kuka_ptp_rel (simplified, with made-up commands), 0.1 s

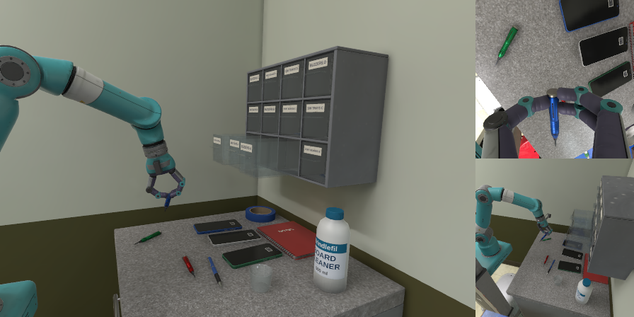R joints 67 17 96 -18 60 22, 224 -402 151, 8 -26 -96, -26 -94 24, 6, tips 0 -12 108, 10 9 109, -10 9 109. Torso joints 524. Camera -521 -312 372, 92 -35 -15, -35 -94 2

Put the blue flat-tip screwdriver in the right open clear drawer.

PTP_REL {A1 1.19, A2 -0.74, A3 -2.34, A4 -0.30, A5 0.13, A6 3.95}
GRIP(0.0)
